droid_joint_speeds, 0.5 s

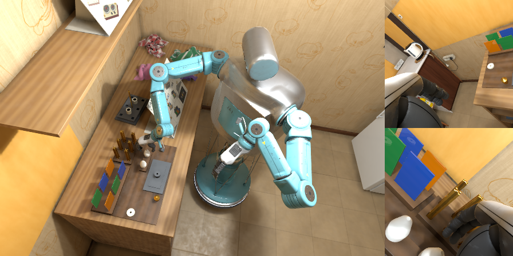R joints 87 33 -116 95 47 -80 125, 516 -238 99, -1 0 -100, 68 -73 -1, 52, tips 15 13 124, 23 80 125, 7 80 125. L joints 83 44 -51 140 69 -115 80, 376 171 387, 0 0 -100, -100 0 0, 96, tips 15 12 123, 21 -106 124, 4 -106 125. Torso joints 379. Base. Camera 807 391 1271, -41 -41 -82, -77 63 7

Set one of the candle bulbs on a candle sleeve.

[-0.13, -0.09, -0.06, -0.19, -0.08, 0.13, 0.06, 0.46, 0.000, 0.000, 0.000, 0.000, 0.000, 0.000, 0.000, 0.000, 0.000, 0.00, 0.00, 0.00, 0.00, 0.00, 0.00, 0.00, 0.00, 0.000, 0.000, 0.000, 0.000, 0.000, 0.000, 0.000, 0.000, 0.000, 0.000, 0.000, 0.000, 0.000]
